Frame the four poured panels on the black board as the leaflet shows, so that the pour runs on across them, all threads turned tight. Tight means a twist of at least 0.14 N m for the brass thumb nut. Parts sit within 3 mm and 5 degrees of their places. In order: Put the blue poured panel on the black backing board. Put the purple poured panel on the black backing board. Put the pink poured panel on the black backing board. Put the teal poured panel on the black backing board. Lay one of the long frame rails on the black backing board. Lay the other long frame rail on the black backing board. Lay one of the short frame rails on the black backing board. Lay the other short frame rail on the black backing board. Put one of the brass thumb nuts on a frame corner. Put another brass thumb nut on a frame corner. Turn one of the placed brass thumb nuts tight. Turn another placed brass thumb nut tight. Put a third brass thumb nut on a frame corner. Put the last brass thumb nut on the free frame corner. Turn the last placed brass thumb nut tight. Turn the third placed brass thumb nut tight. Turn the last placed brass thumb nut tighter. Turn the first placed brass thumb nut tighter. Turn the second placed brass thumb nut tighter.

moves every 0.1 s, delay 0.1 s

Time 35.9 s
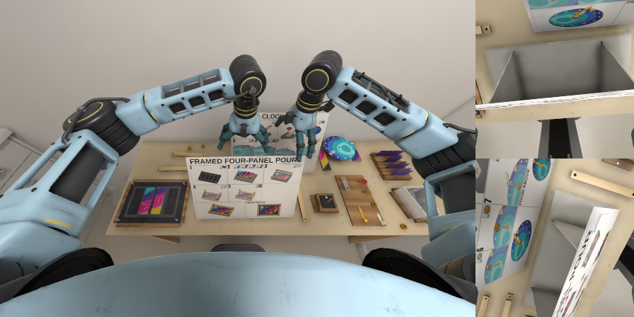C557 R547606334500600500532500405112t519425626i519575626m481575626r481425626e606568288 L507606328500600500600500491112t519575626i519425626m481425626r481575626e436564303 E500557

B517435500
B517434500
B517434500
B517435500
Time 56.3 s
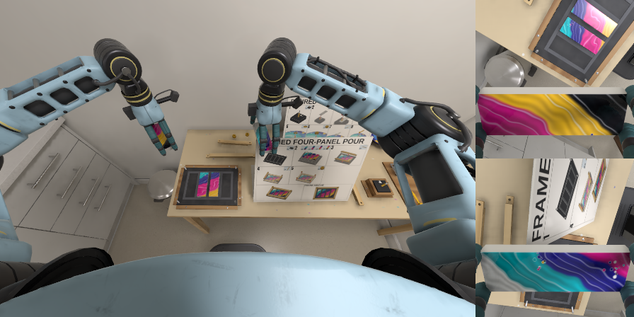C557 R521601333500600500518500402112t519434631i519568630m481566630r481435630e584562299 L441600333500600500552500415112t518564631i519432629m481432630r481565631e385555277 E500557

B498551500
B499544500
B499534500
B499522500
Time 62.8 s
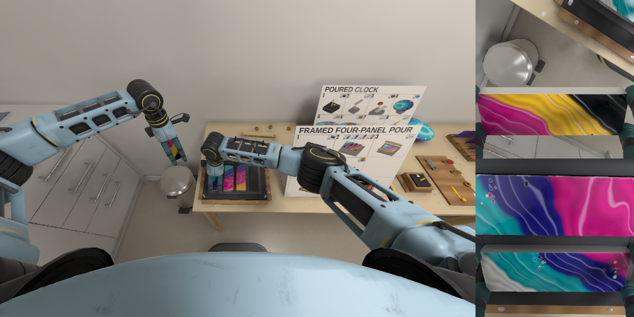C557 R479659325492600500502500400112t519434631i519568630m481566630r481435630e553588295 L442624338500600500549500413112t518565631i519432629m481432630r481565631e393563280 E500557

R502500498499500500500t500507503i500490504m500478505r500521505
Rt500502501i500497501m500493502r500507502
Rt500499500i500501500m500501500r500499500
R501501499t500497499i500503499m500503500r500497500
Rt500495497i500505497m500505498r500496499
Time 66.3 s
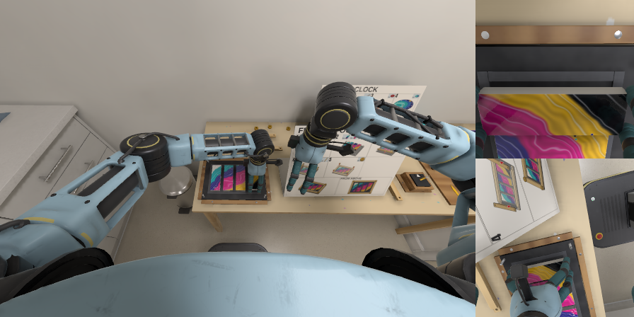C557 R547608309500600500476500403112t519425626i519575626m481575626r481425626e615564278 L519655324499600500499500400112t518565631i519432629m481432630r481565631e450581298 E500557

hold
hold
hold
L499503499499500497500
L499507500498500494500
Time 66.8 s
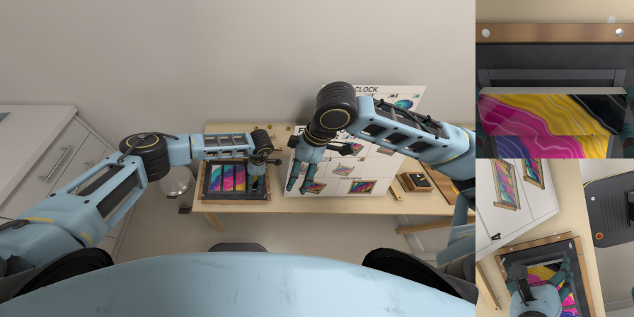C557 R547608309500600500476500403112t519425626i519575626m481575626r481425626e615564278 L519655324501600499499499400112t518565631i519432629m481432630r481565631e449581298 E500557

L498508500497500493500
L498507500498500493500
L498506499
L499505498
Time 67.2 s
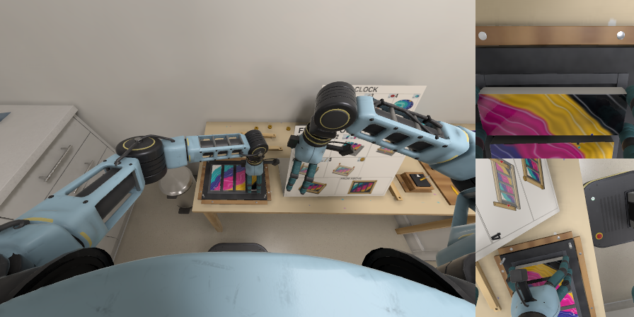C557 R547608309500600500476500403112t519425626i519575626m481575626r481425626e616564278 L519658324507600497498497400112t518565631i519432629m481432630r481565631e446583298 E500557

L498503499
L498501500
L497500501
L497499501500500501500
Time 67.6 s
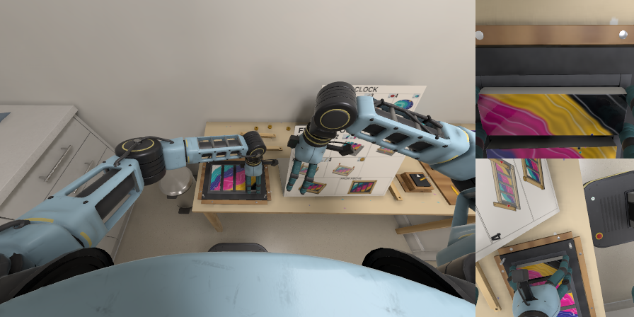C557 R547608309500600500476500403112t519425626i519575626m481575626r481425626e615564278 L518659324508600497499497400112t518565631i519432629m481432630r481565631e446584297 E500557

L498500500501500503500
L500501500502500505500
L500502499502500506500
L500502499502500506500
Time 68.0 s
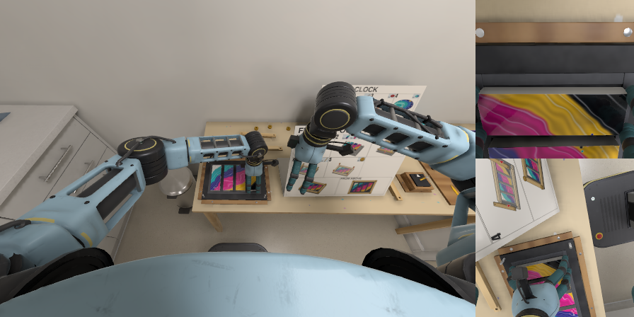C557 R547608309500600500476500403112t519425626i519575626m481575626r481425626e615564278 L518659325503600498499498400112t518565631i519432629m481432630r481565631e448583298 E500557

L500501498502500504500
L500501498
L500500498
L500500498
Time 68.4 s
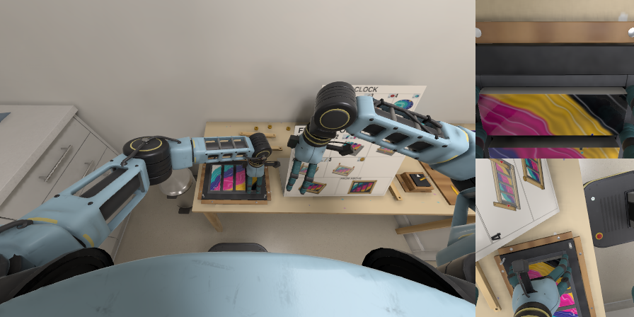C557 R547608309500600500476500403112t519425626i519575626m481575626r481425626e615564278 L519660325499600500499500400112t518565631i519432629m481432630r481565631e451583297 E500557

hold
hold
R499490499t500510505i500490505m500490505r500509505 Lt500494502i500510504m500511504r500492503
R499478500t500511505 Lt501500500i500501500m500501500r500499500
R500460501500501500500t500510504i500490504m500490504r500509504 Lt500502500i500498500m500498499r500502500
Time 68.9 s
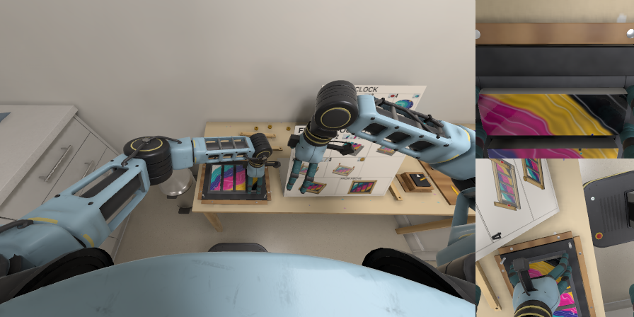C557 R547604309500600500476500403112t519434630i519567630m481567630r481432629e615564278 L519660324499600500499500400112t518566630i519431629m481431629r481567630e451583297 E500557

R503449504500504500500t500510502i500491502m500492502r500509502e499477506 Lt500504499i500496499m500496498r500504499
R513449517500511500500t500514501i500485501m500485501r500515501e501472503 Lt500509495i500491495m500490494r500509495
R524457530500518500500t500513501i500487501m500486501r500514501 L499498499t500510494i500494496m500491494r500509495
R534473542500524500500t500511500i500488500m500488500r500512500 L499488499t500506496i500497497m500497498r500505496
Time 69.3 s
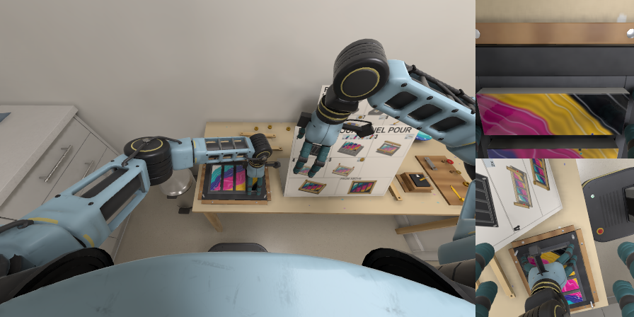C557 R551589315500600500466500406090t519448632i519554631m481555631r481445631e615556280 L519660324499600500499500400112t518574626i519424626m481424625r481574627e451583297 E500557

R537487546500527500500t500511500i500488500m500488500r500512500 L499475500t500501499m500501501r500501499
R534496542500525499500t500506500i500494500m500494500r500506500 L496459500500499499500i500501501
R528499535500521499500i500494500m500494500r500507500 L490447500500498499500t500499501i500501501
R520500525501515499500t500503500i500496500m500496500 L478438501500495500500
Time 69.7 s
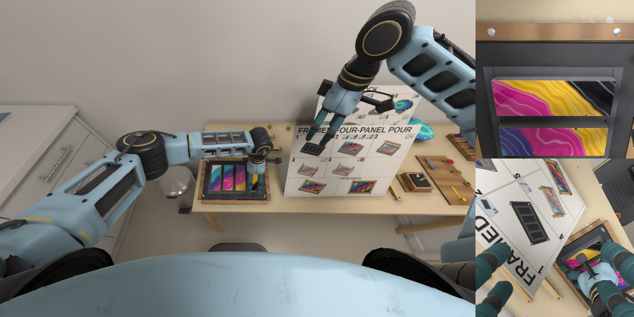C557 R563586329499600499440499420072t519457632i519545631m481545631r481455631e615554279 L518648324500600500500500400112t518576625i519424626m481424626r481575626e446578300 E500557

R513500516501511499500t500501500i500498500m500498500r500502500 L467433502500493500500
R507500508t500506499i500491500m500491500r500509500 L460431504499491500500
Rt500501500i500497500m500497500r500504500 L457431504499490501500
Rt500506499i500490499m500490499r500511499 L456431504499490501500
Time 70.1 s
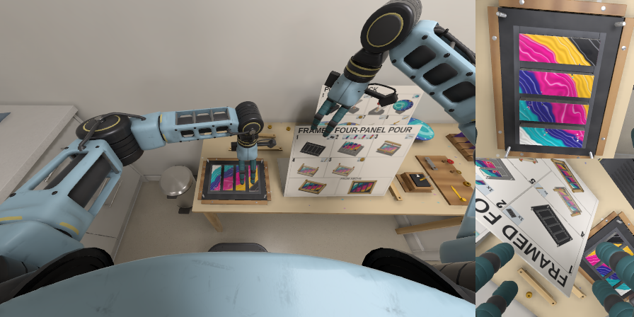C557 R567586334500600499433499426061t519461631i519539631m481539631r481462631e615554280 L506625326501600501509501400112t518575626i519425626m481425626r481575626e432568302 E500557

R499500499t500499500i500502500m500502500r500498500 L457431504499490501500
L458431504499491501500
L459434504499491501500
Rr500497500 L463441503499492501500
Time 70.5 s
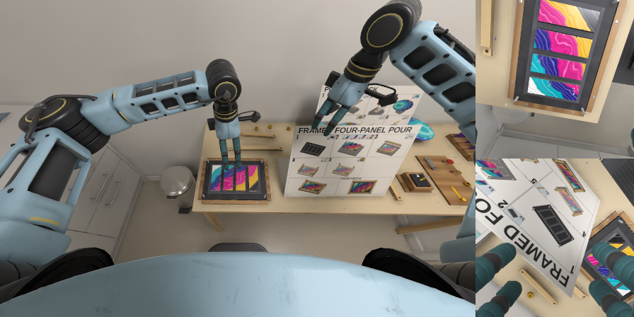C557 R567586334500600500433500426063t519460631i519540631m481540631r481461631e615554280 L490599327501600501522501402112t518575626i519425626m481425626r481575626e420557300 E500557

L469451502499493501500e480471492
L477463501499495501500e487475494
L484475501499496501500e493481496
L491486500
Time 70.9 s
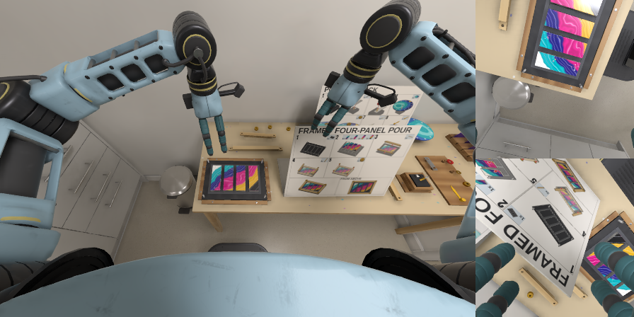C557 R567586334500600500433500426064t519460631i519540631m481540631r481460631e615555280 L483587328500600500527500404112t518575626i519425626m481425626r481575626e414549298 E500557

hold
hold
hold
hold
B500496500
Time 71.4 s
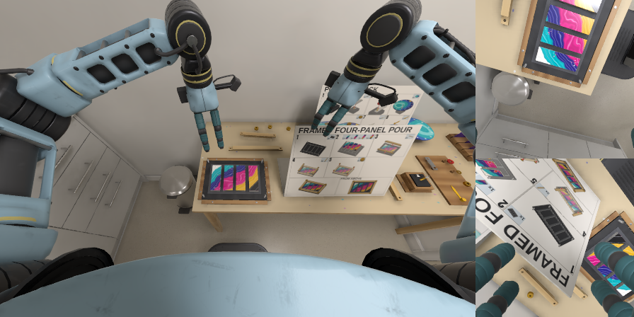C557 R567586334500600500433500426064t519460631i519540631m481540631r481460631e615554280 L482586328500600500528500404112t518575626i519425626m481425626r481575626e414548297 E500557

B501486500
B503472499
B504460498
B505452498
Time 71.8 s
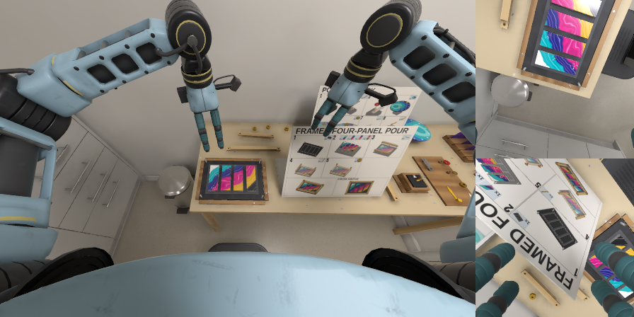C557 R568585334501600500433500426064t519460631i519540631m481540631r481460631e621554280 L483586328501600500528500404112t518575626i519425626m481425626r481575626e420548298 E500557

B505449498
B505451498
B504459498
B502471499
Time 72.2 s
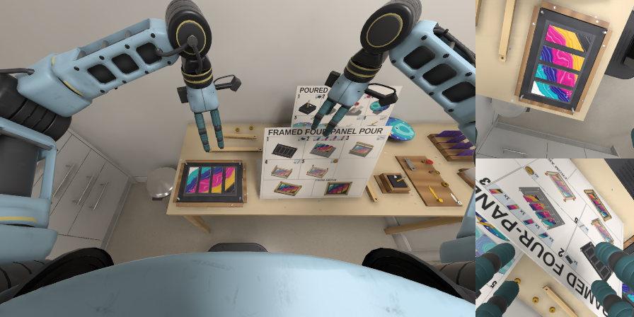C557 R566586334499600500433499426064t519460631i519540631m481540631r481460631e615554280 L481586328499600500528500404112t518575626i519425626m481425626r481575626e414548297 E500557

B501486500
B501495500
B502495500
B503488500
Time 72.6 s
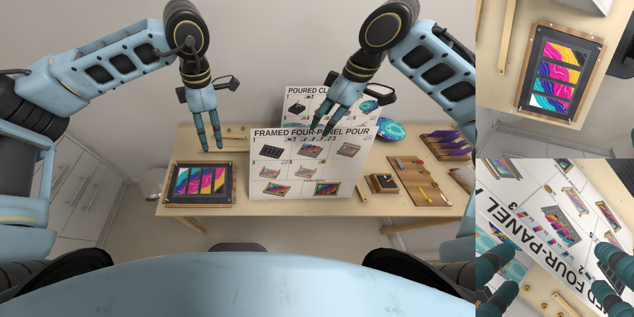C557 R566585334500600500433500426064t519460631i519540631m481540631r481460631e616554281 L481586328500600500528500404112t518575626i519425626m481425626r481575626e414548297 E500557

B504481500
B505475500
B506470500
B507465500
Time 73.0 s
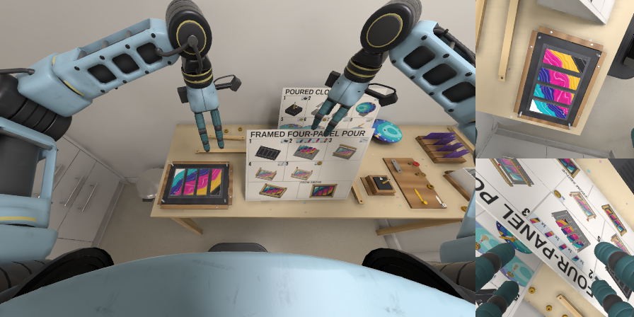C557 R567586334500600500432500426064t519460631i519540631m481540631r481460631e617554280 L482586328500600500528500404112t518575626i519425626m481425626r481575626e416548298 E500557

B509461500
B510456500
B511451500
B511447500
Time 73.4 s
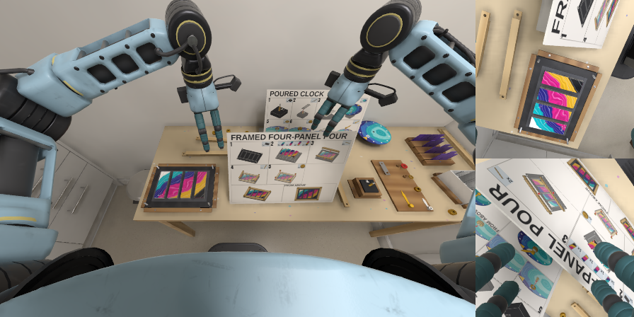C557 R567585334500600500433500426064t519460631i519540631m481540631r481460631e619554281 L482586328500600500528500404112t518575626i519425626m481425626r481575626e418548298 E500557

B512444500
B513441500
B514438500
B514436500
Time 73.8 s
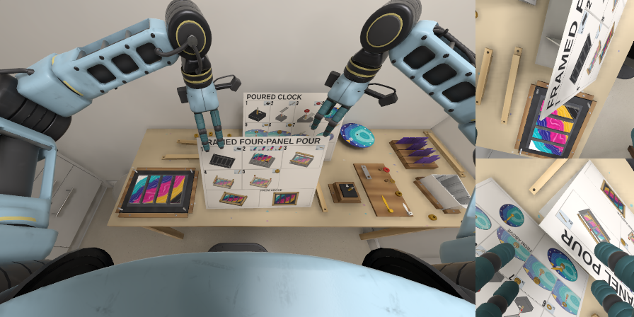C557 R567586334500600500433500426064t519460631i519540631m481540631r481460631e619554281 L482586328500600500528500404112t518575626i519425626m481425626r481575626e418548298 E500557

B514435500
B514434500
B515433500
B515433500
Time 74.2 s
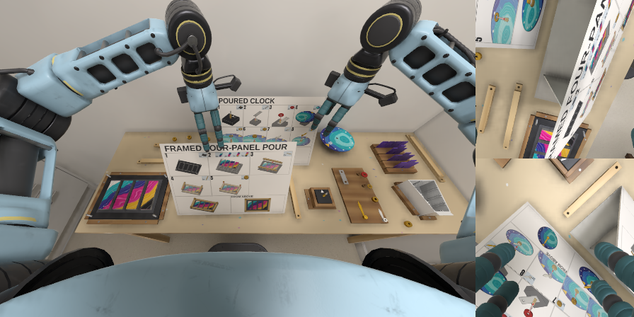C557 R567586334500600500433500426064t519460631i519540631m481540631r481460631e619554281 L482586328500600500528500404112t518575626i519425626m481425626r481575626e418548298 E500557

B515433500
B514434500
B514436500
B514438500
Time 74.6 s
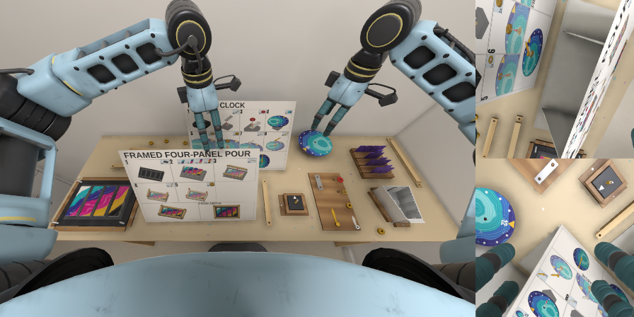C557 R567586334500600500433500426064t519460631i519540631m481540631r481460631e615554280 L482586328500600500528500404112t518575626i519425626m481425626r481575626e414548297 E500557

B513440501
B512443501
B512446500
B511450500
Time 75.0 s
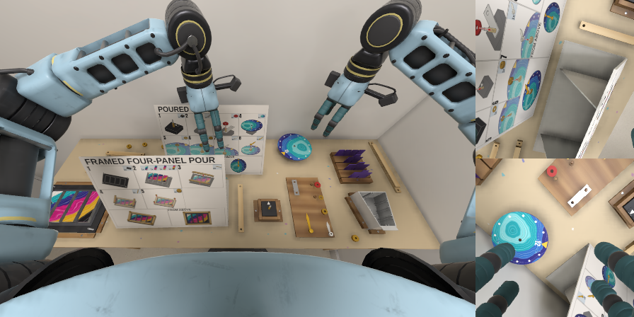C557 R567586334500600500433500426064t519460631i519540631m481540631r481460631e618554280 L482586328500600500528500404112t518575626i519425626m481425626r481575626e416548298 E500557

B510455500
B509459500
B508464500
B507469500
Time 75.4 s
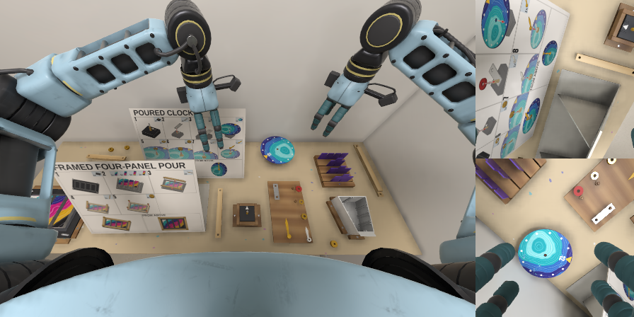C557 R566586334500600500433500426064t519460631i519540631m481540631r481460631e616554280 L481586328500600500528500404112t518575626i519425626m481425626r481575626e415548297 E500557

B505474500
B504480500
B503486500
B502492500
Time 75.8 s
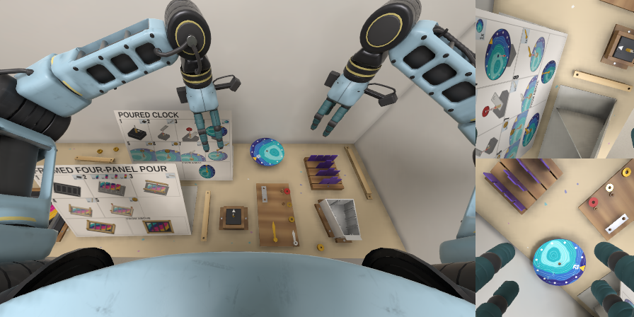C557 R566586334500600500433499426064t519460631i519540631m481540631r481460631e615554280 L481586328500600500528500404112t518575626i519425626m481425626r481575626e413548297 E500557

hold
hold
hold
hold
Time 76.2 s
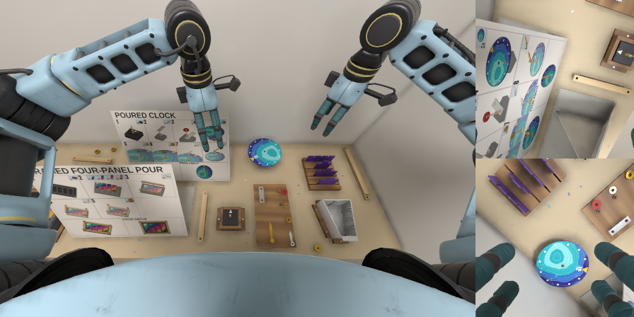C557 R567586334500600500433500426064t519460631i519540631m481540631r481460631e615554280 L482586328500600500528500404112t518575626i519425626m481425626r481575626e414548297 E500557

hold
R507506505 Lt500490505i500509505m500510505r500492505
R514513513 Lt500486505i500513505m500514505r500488505
R526524524 Lt500487504i500513504m500513504r500488504
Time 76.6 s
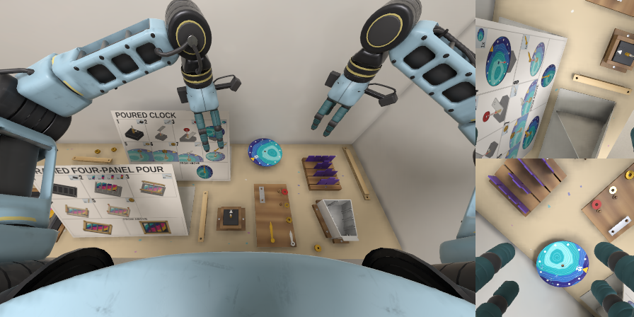C557 R568587335500600500433500426064t519460631i519540631m481540631r481460631e615555280 L482586328500600500528500404112t518570629i519429628m481429628r481571628e414548297 E500557

R536533532 Lt500489501i500510502m500510502r500489502
R545541534501503500500 Lt500487501i500514501m500514501r500486501
R551545530501507499500 Lt500488500i500512500m500513500r500487500
R554548516501514499500 Lt500489500i500511500m500512500r500488500
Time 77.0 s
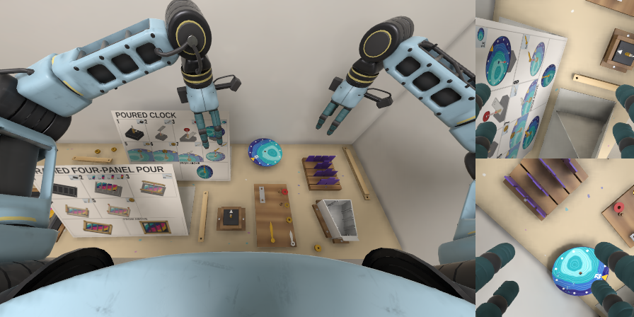C557 R583601347499600499430498428064t519460631i519540631m481540631r481460631e615559279 L482586328500600500528500404088t518551632i519446631m481447631r481554631e414548297 E500557

R556550502501520499500 Lt500489500i500511500m500511500r500489500
R557550489501525499500 Lt500489500i500512500m500512500r500488500
R557550482501528499500 Lt500489500i500511500m500512500r500488500
R557550479501529499500 Lt500489500i500511500m500511500r500488500
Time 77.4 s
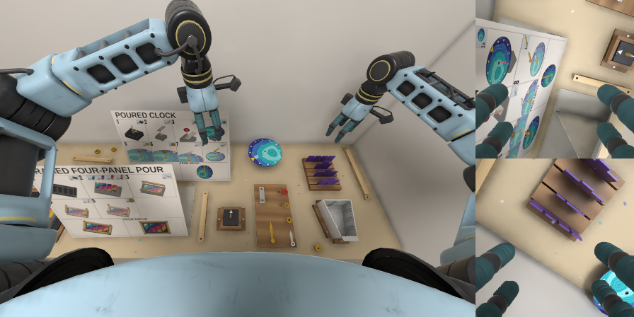C557 R600616347499600499416498446064t519460631i519540631m481540631r481460631e620563272 L482586328500600500528500404065t518539631i519458631m481459631r481542631e414548297 E500557

R556550479501529499500 Lt500488500i500512500m500512500r500488500
R555549479501529499500 Lt500489500i500512500m500512500r500488500
R552547480500528499500e505504487 Lt500494500i500511500m500510500r500490500
R543542483500523499500 Lt500497500i500506500m500506500r500494500
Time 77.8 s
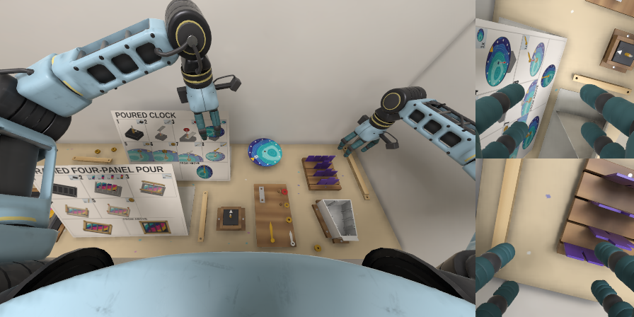C557 R620634341499600499402499478064t519460631i519540631m481540631r481460631e623566265 L482586328500600500528500404038t518525631i519471631m481472631r481528631e414548297 E500557

R534537486501518499500 Lt500498499i500502499m500502499r500498499
R520529491501511499500 Lt500499500i500502500m500502500r500498500
R510521495501506499500 Li500502500
R502511498 Lm500501500
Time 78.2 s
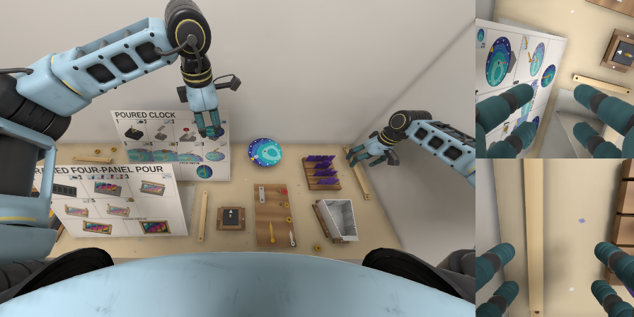C557 R631647337499600499400499498064t519460631i519540631m481540631r481460631e623568265 L482585328500600500528500404031t518523631i519476631m481476631r481524631e414548297 E500557

hold
hold
R499499499
hold
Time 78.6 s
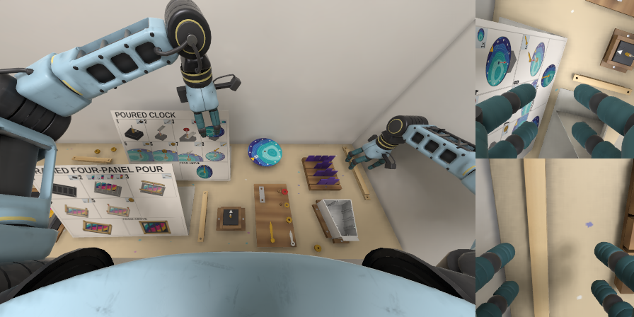C557 R631649337500600500400500499064t519460631i519540631m481540631r481460631e623568265 L482585328500600500528500404030t518523631i519477631m481477631r481523631e414548297 E500557

R499501499
R499509499
R499519498
R499526498
R499527498
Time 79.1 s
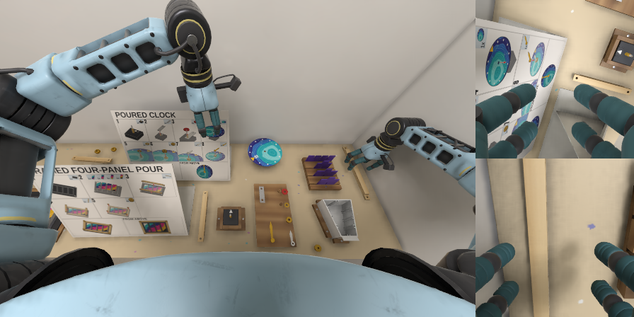C557 R631653337500600500400500499064t519460631i519540631m481540631r481460631e621570266 L482585328500600500528500404030t518523631i519477631m481477631r481523631e414548297 E500557

R499522499
R499516499
R499508499
hold
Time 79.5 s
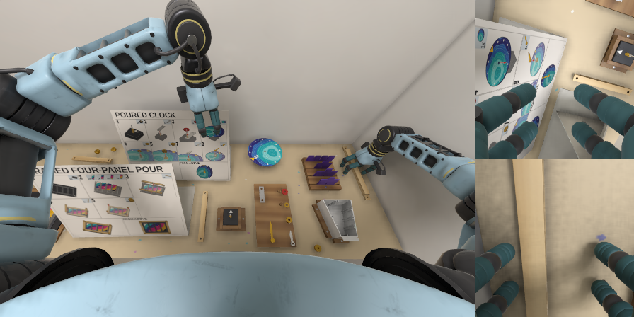C557 R631661337500600500400500499064t519460631i519540631m481540631r481460631e619574268 L482585328500600500528500404030t518523631i519477631m481477631r481523631e414548297 E500557

hold
hold
R492499497
R485499495
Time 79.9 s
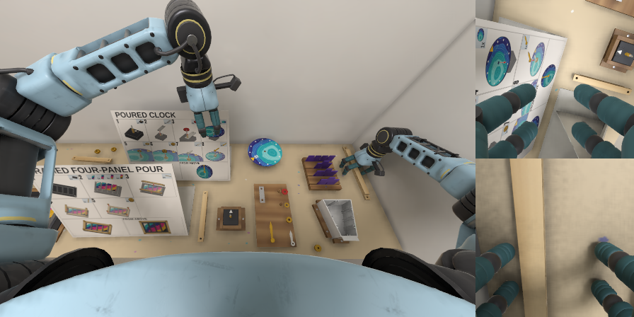C557 R631661336500600500400500499064t519460631i519540631m481540631r481460631e620573268 L482585328500600500528500404030t518523631i519477631m481477631r481523631e414548297 E500557

R482499494
R484498495
R491493497
R498487499
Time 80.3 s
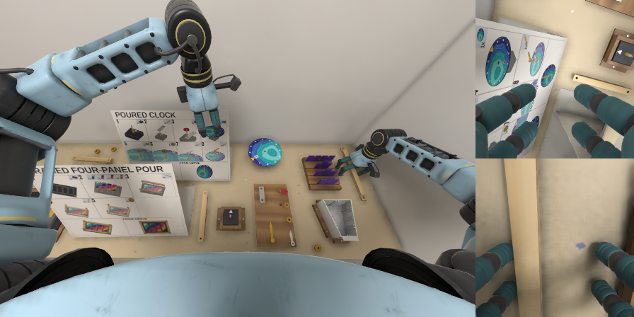C557 R626661335500600500400500499064t519460631i519540631m481540631r481459631e621573266 L482585328500600500528500404030t518523631i519477631m481477631r481523631e414548297 E500557

R502485500
R501486499
R499491499
hold
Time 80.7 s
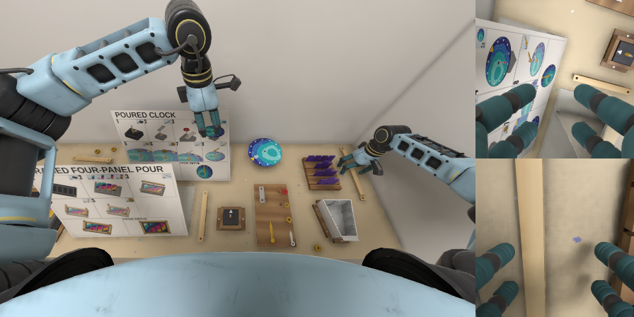C557 R626657335500600500400500499064t519460631i519540631m481540631r481459631e622571265 L482585328500600500528500404030t518523631i519477631m481477631r481523631e414548297 E500557

hold
hold
Rt500506500i500494500m500494500r500506500
Rt500512500i500488500m500488500r500512500
Rt500512500i500488500m500488500r500512500
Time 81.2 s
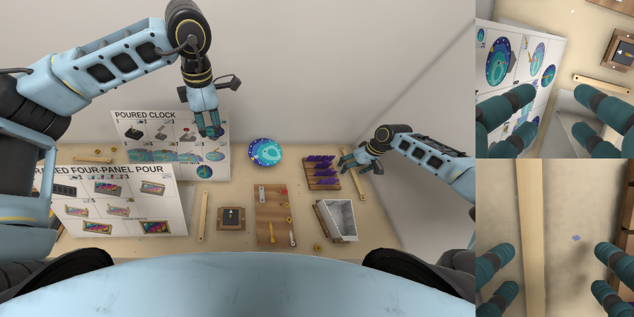C557 R626656335500600500400500499058t519463631i519538631m481538631r481462631e622571265 L482585328500600500528500404030t518523631i519477631m481477631r481523631e414548297 E500557

Rt500511500i500488500m500488500r500512500
Rt500503499i500495499m500495499r500505499
R501498499t500507499i500490498m500490498r500510498
R508496500500501500500t500502499i500497499m500497499r500503499
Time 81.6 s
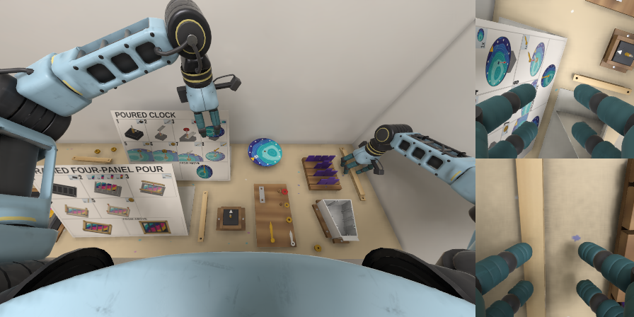C557 R626656335500600500400500499035t519474631i519526631m481526631r481474631e622571265 L482585328500600500528500404030t518523631i519477631m481477631r481523631e414548297 E500557

R515495501t500505499i500492498m500492498r500507498
R514502501t500501500i500499500m500499500r500501500
R509512500t500504500i500493499m500493499r500507499
R503516499t500498501i500503501m500503501r500497501
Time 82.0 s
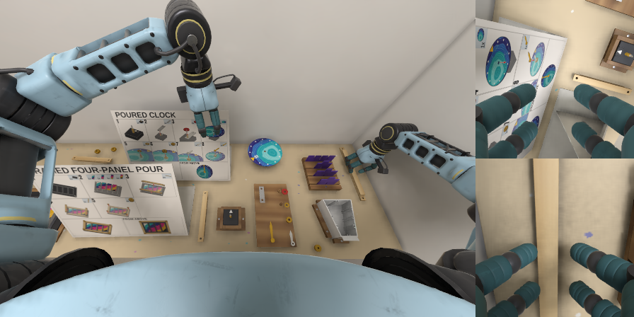C557 R631656336499600500400499500025t519479630i519520630m481520630r481480629e621572266 L482585328500600500528500404030t518523631i519477631m481477631r481523631e414548297 E500557

R500513499
R499507499r500496502
Rr500498501
Rm500501501
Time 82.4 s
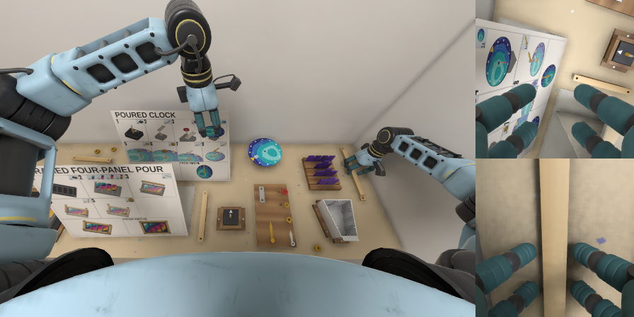C557 R631661336500600500400500500028t519477631i519522630m481522630r481477631e620574267 L482585328500600500528500404030t518523631i519477631m481477631r481523631e414548297 E500557

hold
hold
R499499499500501500500t500511500i500489500m500489500r500512500 L499500499500507500500e501494500
Rm500488500 L499500499500515500500e500490499
Rt500508500i500492500m500492500r500508500 L498499499500526500500
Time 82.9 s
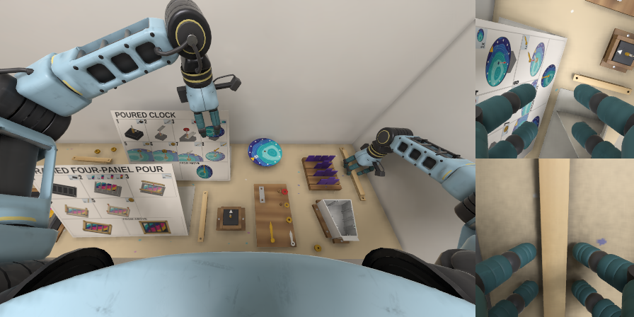C557 R631661336500600500400500501019t519483631i519518631m481518631r481482631e620574267 L482586328500600500524500403030t518523631i519477631m481477631r481523631e414546297 E500557

Rt500502498i500495498m500494497r500505497 L498499498500533500500
Rt500508495i500486493m500484492r500514492 L499499498500535500500
R500497499t500514493i500478489m500476488r500523488 L499500499500531499500
R500487499m500478489r500522489 L499500499500524499500
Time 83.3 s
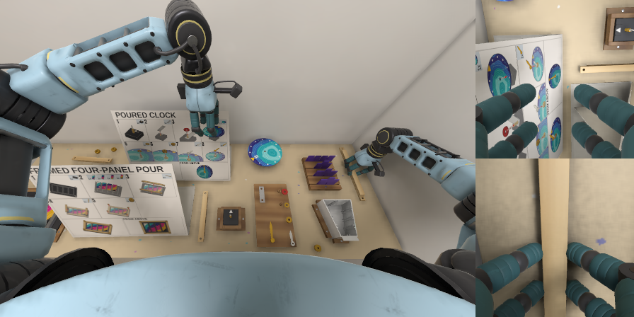C557 R631661336500600500400500501015t519484630i519515630m481515631r481484630e620574267 L482585328499600500487500401030t518523631i519477631m481477631r481523631e413546297 E500557

R498474499500499500500 L498500499500516500500
R489459499500496500500r500521490 L498499498500509500500
R479448500500493500500
R465441501500489500500
